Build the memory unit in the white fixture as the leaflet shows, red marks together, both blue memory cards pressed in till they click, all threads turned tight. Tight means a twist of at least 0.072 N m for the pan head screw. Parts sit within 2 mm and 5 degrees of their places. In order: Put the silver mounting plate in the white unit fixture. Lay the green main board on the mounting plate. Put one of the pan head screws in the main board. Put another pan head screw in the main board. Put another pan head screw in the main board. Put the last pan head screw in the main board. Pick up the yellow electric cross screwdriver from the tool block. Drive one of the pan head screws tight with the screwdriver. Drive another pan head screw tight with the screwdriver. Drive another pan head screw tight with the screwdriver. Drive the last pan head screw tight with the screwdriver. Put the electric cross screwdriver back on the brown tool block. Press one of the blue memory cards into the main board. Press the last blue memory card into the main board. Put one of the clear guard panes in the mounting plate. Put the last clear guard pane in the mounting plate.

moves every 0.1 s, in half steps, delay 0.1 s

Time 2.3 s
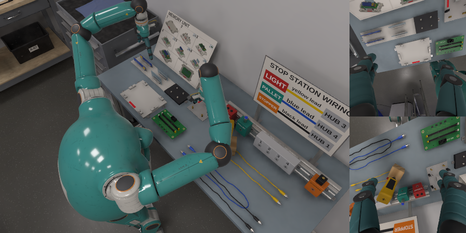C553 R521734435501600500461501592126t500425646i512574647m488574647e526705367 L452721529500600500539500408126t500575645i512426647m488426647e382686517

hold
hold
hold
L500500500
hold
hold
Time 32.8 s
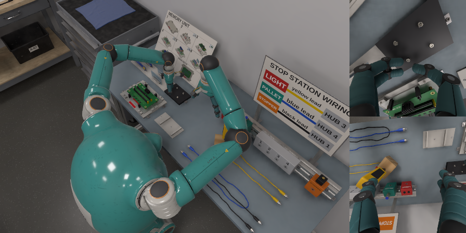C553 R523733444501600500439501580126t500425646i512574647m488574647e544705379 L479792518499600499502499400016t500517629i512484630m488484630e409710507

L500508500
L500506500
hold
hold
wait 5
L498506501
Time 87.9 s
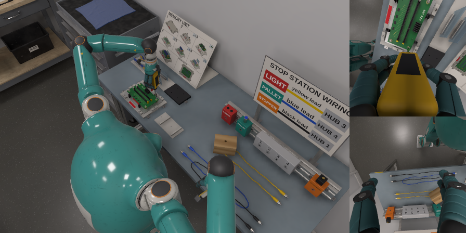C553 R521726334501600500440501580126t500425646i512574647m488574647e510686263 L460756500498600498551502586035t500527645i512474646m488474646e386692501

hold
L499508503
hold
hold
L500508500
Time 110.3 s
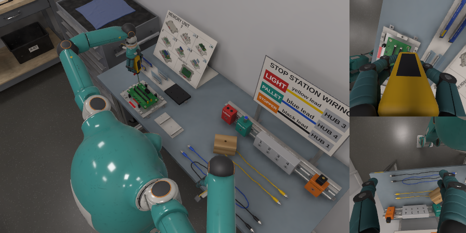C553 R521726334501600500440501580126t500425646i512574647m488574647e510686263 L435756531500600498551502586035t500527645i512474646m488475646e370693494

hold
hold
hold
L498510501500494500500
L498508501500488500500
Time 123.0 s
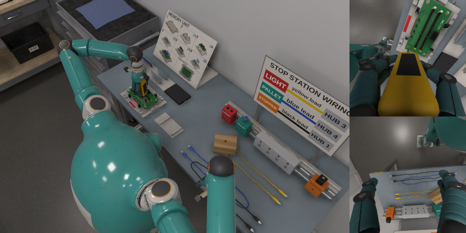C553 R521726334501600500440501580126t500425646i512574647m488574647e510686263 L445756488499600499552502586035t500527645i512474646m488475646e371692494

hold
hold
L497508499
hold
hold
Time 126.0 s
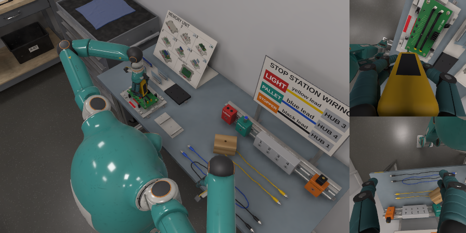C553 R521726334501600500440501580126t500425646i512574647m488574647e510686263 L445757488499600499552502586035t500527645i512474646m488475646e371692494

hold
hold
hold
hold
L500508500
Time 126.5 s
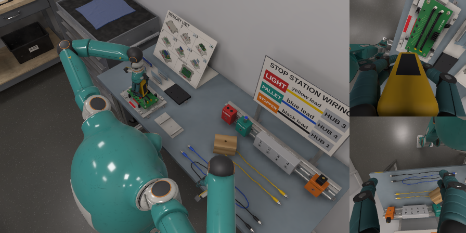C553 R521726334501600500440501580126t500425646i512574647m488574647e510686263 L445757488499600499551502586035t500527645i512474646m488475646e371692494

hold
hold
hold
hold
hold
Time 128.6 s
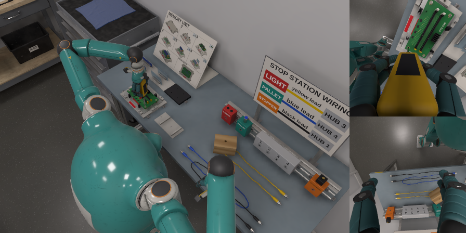C553 R521726334501600500440501580126t500425646i512574647m488574647e510686263 L445757488499600498546502589035t500527645i512474646m488475646e371692494

L497490499
L500476500
L500456500
L503442497
L517438489500498500500
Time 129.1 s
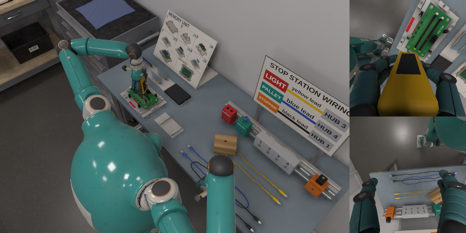C553 R521726334501600500440501580126t500425646i512574647m488574647e510686263 L445751488499600498541502591035t500527645i512474646m488475646e370691494

L538444477
L563464463499496503500
L582486451499494503500
L591498443500494500500e615508537
L591500443500494500500e617504525
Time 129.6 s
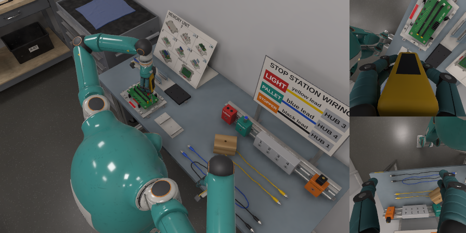C553 R521726334501600499440501580126t500425646i512574647m488574647e510686263 L460741479498600498538502593035t500527645i512474646m488475646e386692501

L591498443500494500500e619500514
L591498441499494498500
L591500443499494498500
L591500443500494500500
L590498444500496500500
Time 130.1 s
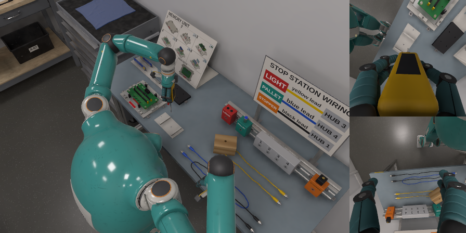C553 R521726334501600499440501580126t500425646i512574647m488574647e510686263 L484741463498600498532502595035t500527645i512474646m488475646e418693503

L590498444499496498500
L590498444499494498500
L590498444499494498500
L590498444500494500500
L592498445502494499500
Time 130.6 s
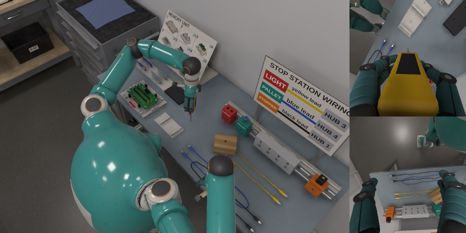C553 R521726334501600499440501580126t500425646i512574647m488574647e510686263 L508741448498600498528503596035t500527645i512474646m488475646e447693494

L592498445501494497500
L590498444499494498500
L590496444499496498500
L590498445499496498500
L587500447501494497500
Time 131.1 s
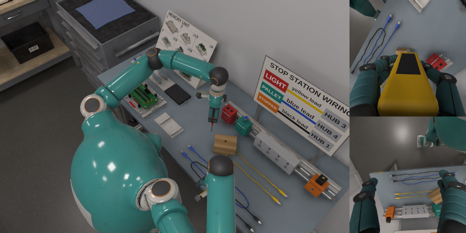C553 R521726334501600499440501580126t500425646i512574647m488574647e510686263 L533741432498600498523502597035t500527645i512474646m488475646e469692475

L576504453
L549514470
L522522489499498498500
L506516500
L503506501
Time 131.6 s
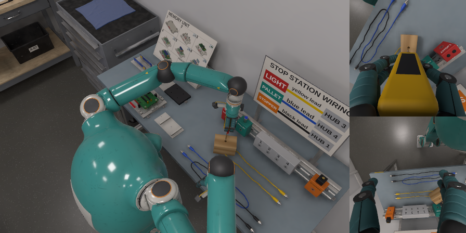C553 R521726334501600499440501580126t500425646i512574647m488574647e510686263 L546745423498600498519502598035t500527645i512474646m488475646e480694457

hold
hold
hold
hold
L500510500
L500520500
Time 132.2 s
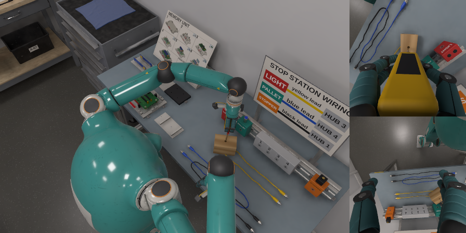C553 R521726334501600500440501580126t500425646i512574647m488574647e510686263 L547745423499600498519502598035t500527645i512474646m488475646e480695457

L500524500
L501526502
L499538503
L498548501
L499552498
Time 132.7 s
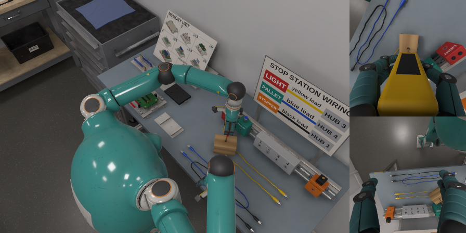C553 R521726334501600500440501580126t500425646i512574647m488574647e510686263 L547753424499600498519502598035t500527645i512474646m488475646e481699459

L499548498
L500534500
L500518500
L500508500
L499504498
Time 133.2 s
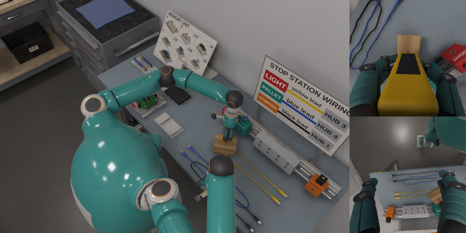C553 R521726334501600500440501580126t500425646i512574647m488574647e510686263 L547763424499600498519502598035t500527645i512474646m488475646e481705460

hold
hold
L500500500
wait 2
L500502500t500484495i500513497m500514496
Lt500500501i500501500m500501500
Lt500501500i500499500m500499500
Lt500502500i500497500m500497500
L500502500t500503499i500496500m500496500
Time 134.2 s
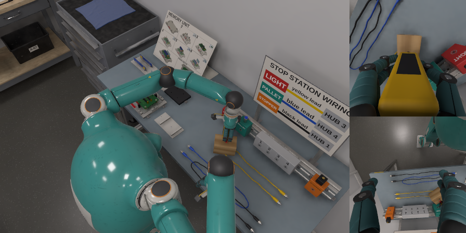C553 R521726334501600500440501580126t500425646i512574647m488574647e510686263 L547764424499600498519502598038t500529646i512473646m488474646e481705460

Lt500507500i500492500m500492500
Lt500512500i500488500m500490500
Lt500512500i500488500
Lt500506500i500491500m500495500
Lt500501500i500494499
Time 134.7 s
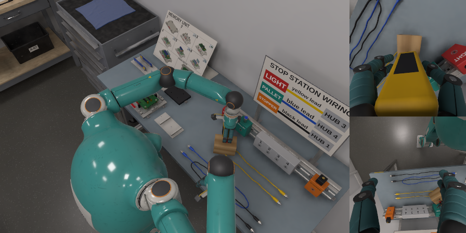C553 R521726334501600500440501580126t500425646i512574647m488574647e510686263 L547765423499600498519502598061t500541645i512461647m488463646e481705460

L500492500t500498500i500497500
L500476500t500495500i500504500m500504500
L500452500t500489499i500511500m500508499
L500432500t500484497i500516498m500512498
L500416500t500503500i500501500m500496500
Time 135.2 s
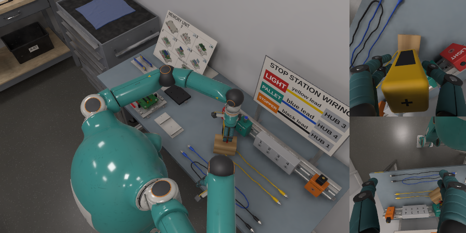C553 R521726334501600500440501580126t500425646i512574647m488574647e510686263 L547759423499600498519502598058t500537645i512460646m488465646e481702460

L500408500
L499416498
L499440498
L500466500
L500486500
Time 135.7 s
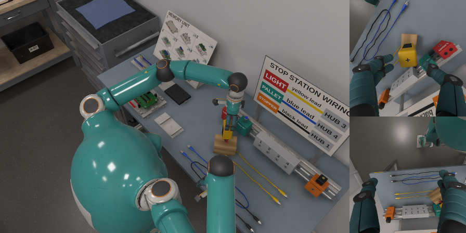C553 R521726334501600500440501580126t500425646i512574647m488574647e510686263 L547738423499600498519502598061t500540645i512462646m488462646e480691456

hold
hold
L500488500
L500474500
L500462500
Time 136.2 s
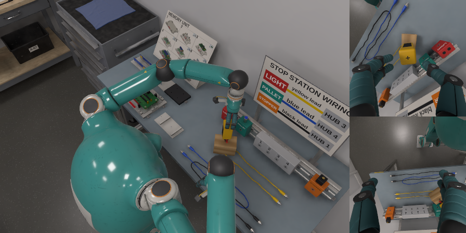C553 R521726334501600500440501580126t500425646i512574647m488574647e510686263 L547736424499600498519502598061t500540645i512462646m488461646e480690455

L498458501
L500462500
L500472500
hold
hold
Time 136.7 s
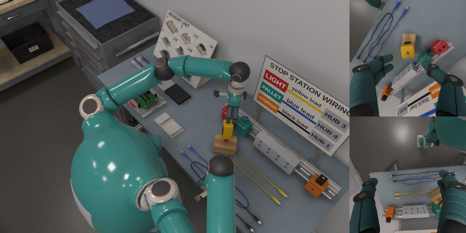C553 R521726334501600500440501580126t500425646i512574647m488574647e510686263 L547726424499600498519502598061t500540645i512462646m488461646e480685452

L500500500
hold
hold
B500503501
B500508502
B499513503
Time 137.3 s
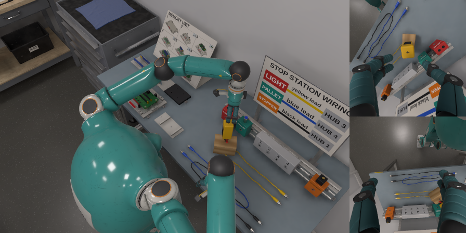C553 R521726334500600500439501580126t500425646i512574647m488574647e510686263 L547726424499600498519502598061t500540645i512462646m488461646e479685452

B499518504
B499523506
B499527507
B499530508
B499533508
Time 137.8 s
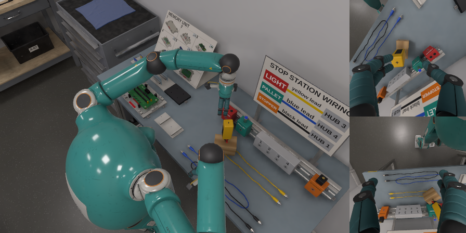C553 R514726345500600500438501578126t500425646i512574647m488574647e505686273 L538726435499600498517502598061t500540645i512462646m488461646e471685460

B498535509
B498536509
B498537509
B499537509
B499535509
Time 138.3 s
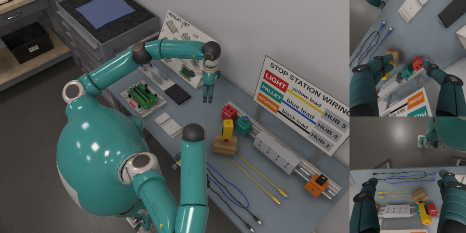C553 R503726363501600500435501576126t500425646i512574647m488574647e496686289 L523726453499600498514502599061t500540645i512462646m488461646e456685476

B499533509
B498531508
B498528507
B499524506
B500519505
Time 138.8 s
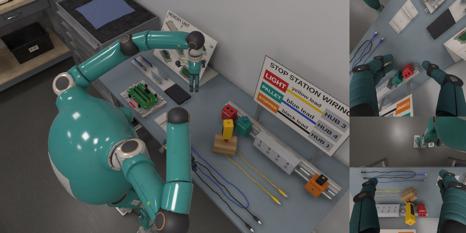C553 R493726377501600500433501574126t500425646i512574647m488574647e488686305 L511726468499600498511502599061t500540645i512462646m488461646e442685490

B500514503
B500509502
hold
hold
hold
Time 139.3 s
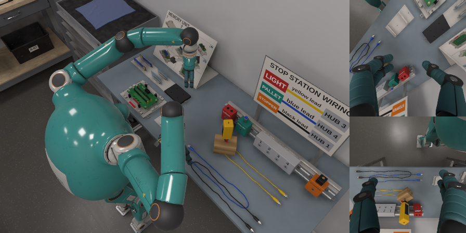C553 R489726383501600499432501574126t500425646i512574647m488574647e484686311 L505726474499600498510502599061t500540645i512462646m488461646e436685495

hold
hold
hold
hold
hold
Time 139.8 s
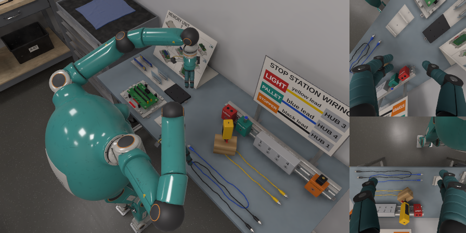C553 R489726382501600500432501574126t500425646i512574647m488574647e485686311 L506726474499600498510502599061t500540645i512462646m488461646e436685495

L491508516500504500500t500497500i500503500m500503500
L480516536500508500500t500488500i500512500m500512500
L465526559500510500500
L456534573500514500500t500488500i500512500m500512500
L451538584500516500500t500488500i500512500m500512500
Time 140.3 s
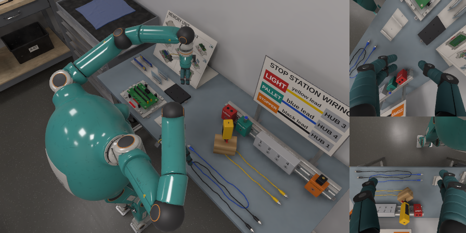C553 R489726382501600500432501574126t500425646i512574647m488574647e484686311 L500730483499600498516502599041t500530645i512471647m488471646e432686504

L449540584500518500500t500497500i500503500m500502500
L449540584500518500500t500487496i500510497m500510497
L449540584500518500500t500498500i500501500m500502500
L450538586501516502500t500489497i500509498m500509498
L448538587501516502500t500502502i500500501m500500501
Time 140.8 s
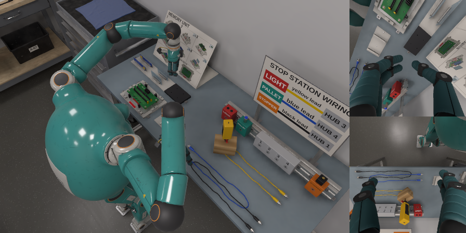C553 R489726382501600500432501574126t500425646i512574647m488574647e484686310 L487741506500600498532502595019t500518644i512481646m488481645e417693524

L448540587500518500500t500494499i500505499m500504499
L450540586500518500500t500505502i500498501m500498501
L449538584500518500500i500498501
L449538584502518499500
L450540586502516499500m500499501
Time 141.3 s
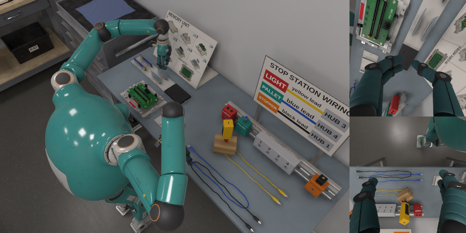C553 R489726382501600500432501574126t500425646i512574647m488574647e484686310 L473751529500600498547502588018t500518645i512483646m488483646e401700535

L449540584501516502500
L448538587501518502500
L448538587500518500500
L449540584502518499500
L449540584502516499500
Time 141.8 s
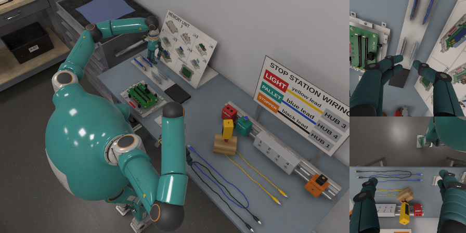C553 R489726382501600500432501574126t500425646i512574647m488574647e484686310 L460762552499600498561502579020t500519645i512482646m488482647e387705541

L448538587502516499500
L448538587500518500500
L449538584500518500500
L451540584502516499500
L457546572503514501500
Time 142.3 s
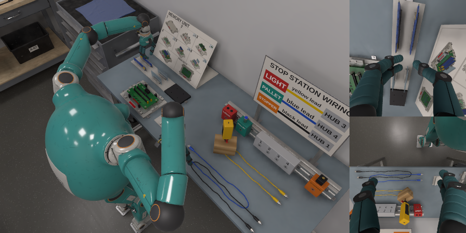C553 R489726382501600500432501574126t500425646i512574647m488574647e484686310 L448771573500600498572501570020t500519645i512482646m488482647e379711543

L466552556503512501500
L483546533502508499500
L492536512
L499522503
L500510500
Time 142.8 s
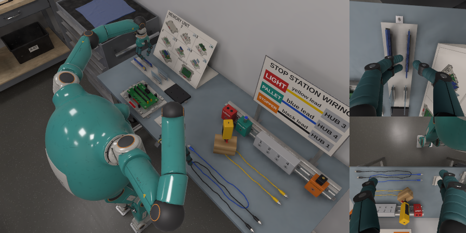C553 R489726382501600500432501574126t500425646i512574647m488574647e484686311 L440784585500600499577501563020t500519645i512482646m488482647e379717543

L502502499
hold
hold
hold
L500512500
L500524500
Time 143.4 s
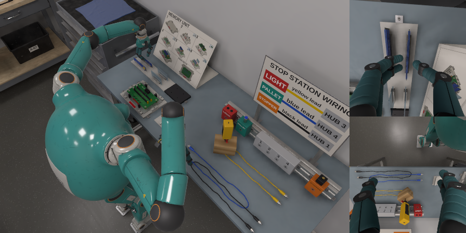C553 R489726382501600500432501574126t500425646i512574647m488574647e484686311 L440785585500600499577500563020t500519645i512482646m488482647e379718543

L500528500
L500522500
L500514500
L500508500
hold
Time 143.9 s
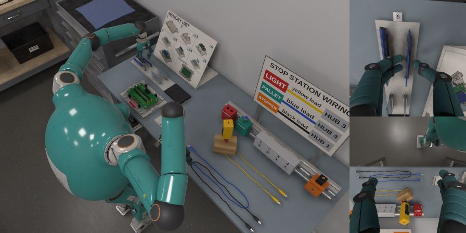C553 R489726382501600500432501574126t500425646i512574647m488574647e485686311 L440790585500600499577500563020t500519645i512482646m488482647e380720543

hold
hold
Lt500495500i500504500m500505500
hold
Lt500495500i500504500m500505500
Lt500495500i500505500m500505500
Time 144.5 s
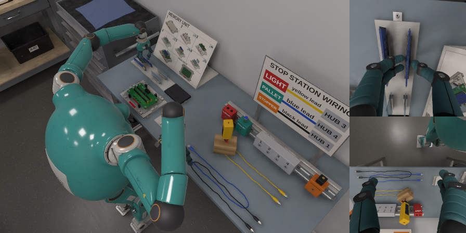C553 R489726382501600500432501574126t500425646i512574647m488574647e484686311 L440791585500600499577500563014t500516645i512485646m488485647e380721543

Lt500495500m500505500
Lt500495500i500505500m500505500
Lt500495500i500505500m500505500
Lt500495500i500505500m500506500
Lt500499499i500501499m500502499
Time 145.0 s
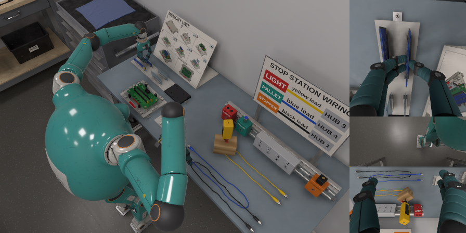C553 R489726382501600500432501574126t500425646i512574647m488574647e484686311 L440791585500600499577500563001t500509646i512491647m488491647e380720543

Lt500488494i500509496m500510495
Lt500477486i500517491m500518490
Lt500471481i500522488m500524487
L502492499i500522488
L500482500m500524487
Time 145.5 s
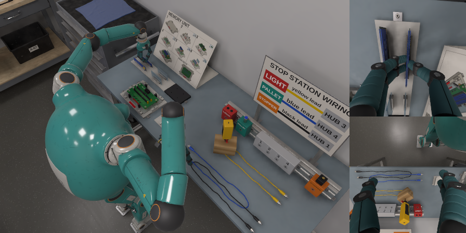C553 R489726382501600500432501574126t500425646i512574647m488574647e485686311 L440791585500600499577501563000t500507644i512493646m488493647e379721543

L500468500
L500456500
L500444496500504500500
L500434489500514500500
L499446477498528501500
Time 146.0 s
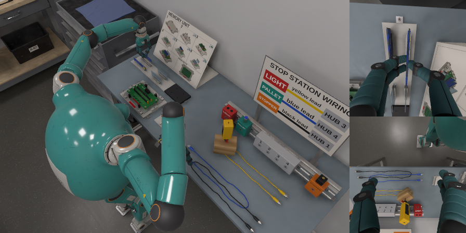C553 R489726382501600500432501574126t500425646i512574647m488574647e484686311 L440779585500600500579500561000t500507644i512492646m488493647e378716544

L500472461500546500500
L503494452500558500500
L502500450500562500500
L501500448500564500500
L501500448502564499500
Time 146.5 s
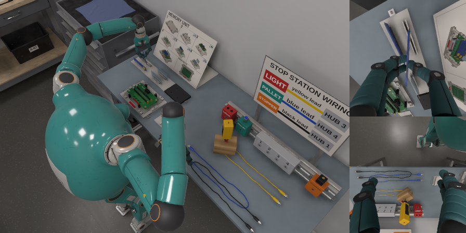C553 R489726382501600500432501574126t500425646i512574647m488574647e485686311 L441774574500600500598500518000t500507644i512492646m488493647e372712544

L502500450502562499500
L502500450500562500500
L502500450500562500500e487490499
L501500448500562500500
L501500448500562500500
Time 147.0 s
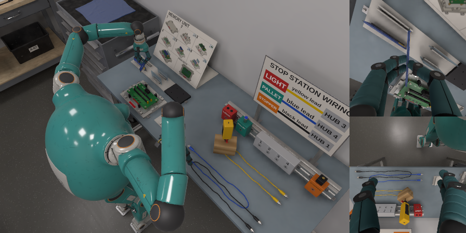C553 R489726382501600500432501574126t500425646i512574647m488574647e484686311 L441774560502600501592499460000t500507644i512492646m488493647e367710544

L501502448500562500500
L502500450502562499500
L502500450503562501500
L502500450503562501500
L501502448500562500500
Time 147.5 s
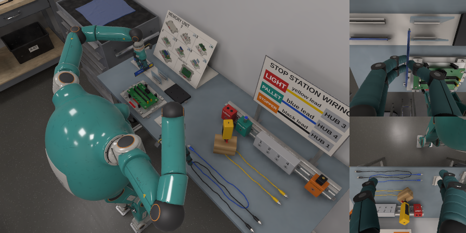C553 R489726382501600500432501574126t500425646i512574647m488574647e485686311 L441774546502600501555500416000t500507644i512492646m488493647e365710544

L501502448500562500500
L501500448501562502500
L502500450503562501500
L502500450503562501500
L502500450503562501500e511494500
